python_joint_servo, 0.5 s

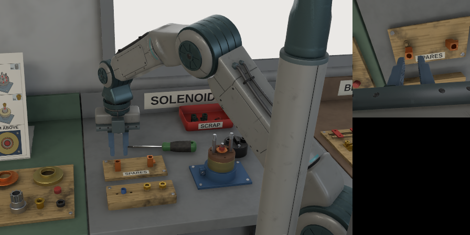R joints -49 42 -12 81 9 58 30, 508 395 73, 0 0 -100, 8 -100 0, 23. Torso joints 496. Base. Camera -545 326 730, 88 -7 -47, -6 -100 3
arm.servo_j([-0.848, 0.739, -0.202, 1.411, 0.163, 1.008, 0.530])
arm.gripper.move(0.023)
torso.move(0.496)
base.move(0.000, 0.000, 0.000)

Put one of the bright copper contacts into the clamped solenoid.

arm.servo_j([-0.845, 0.753, -0.189, 1.397, 0.160, 1.004, 0.505])
